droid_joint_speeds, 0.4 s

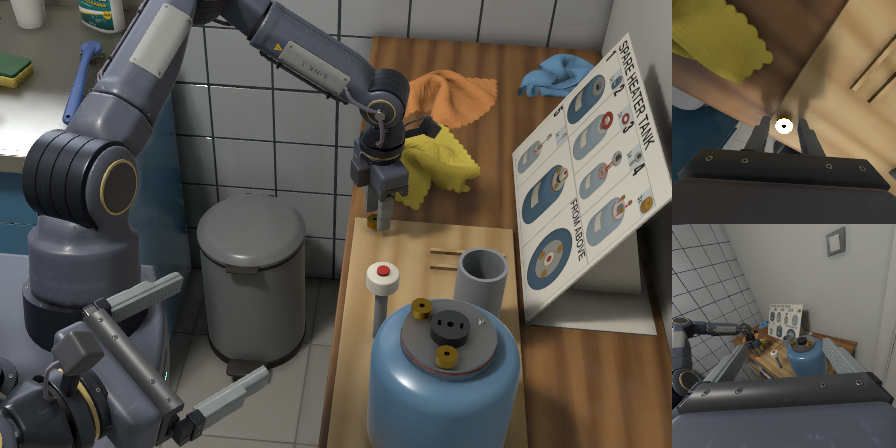R joints 5 -34 -12 143 67 56 81, 299 -137 1174, 63 77 -14, 74 -64 -21, 110. L joints 69 50 51 90 114 -60 32, 424 482 795, 0 0 -100, 46 -89 0, 40. Torso joints 503. Base. Camera 448 -664 1773, -6 75 -66, 100 10 2

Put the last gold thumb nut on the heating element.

[0.00, 0.00, 0.00, 0.00, 0.00, 0.00, 0.00, 0.00, -0.01, 0.03, -0.03, 0.00, -0.02, 0.02, 0.01, 1.00, 0.000, 0.000, 0.000, 0.000]
